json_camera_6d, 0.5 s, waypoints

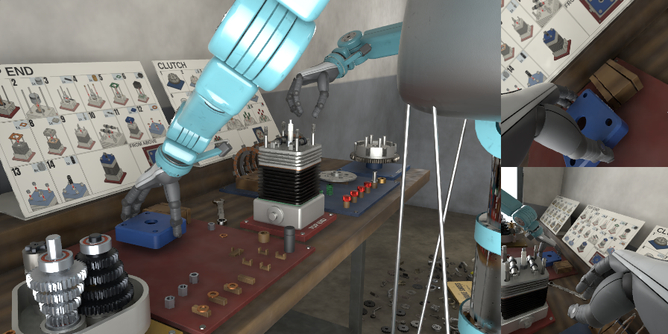R 134 -132 1097, -13 95 -27, -98 -16 -9, 21, tips 15 29 125, 21 65 125, 4 65 125. L -170 110 873, 2 97 23, 84 11 -53, 92, tips 23 -11 128, 21 -120 116, 2 -115 123. Base. Camera 340, -1 -97 -23
{"right": {"position": [0.134, -0.132, 1.097], "rotation": [0.130, -0.258, -0.957, -0.984, -0.156, -0.091], "gripper": 0.021, "thumb": [0.015, 0.029, 0.125], "index": [0.021, 0.065, 0.125], "middle": [0.004, 0.065, 0.125]}, "left": {"position": [-0.170, 0.110, 0.873], "rotation": [0.539, -0.202, 0.818, 0.842, 0.108, -0.528], "gripper": 0.092, "thumb": [0.023, -0.011, 0.128], "index": [0.021, -0.120, 0.116], "middle": [0.002, -0.115, 0.123]}, "base": [0.000, 0.000, 0.000]}

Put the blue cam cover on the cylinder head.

{"right": {"position": [0.135, -0.132, 1.097], "rotation": [0.130, -0.257, -0.958, -0.983, -0.156, -0.091], "gripper": 0.021, "thumb": [0.016, 0.029, 0.124], "index": [0.021, 0.065, 0.125], "middle": [0.004, 0.065, 0.125]}, "left": {"position": [-0.142, -0.008, 0.857], "rotation": [0.692, -0.175, 0.701, 0.722, 0.150, -0.675], "gripper": 0.077, "thumb": [0.021, -0.053, 0.120], "index": [0.021, -0.114, 0.119], "middle": [0.004, -0.081, 0.126]}, "base": [0.000, 0.000, 0.000]}
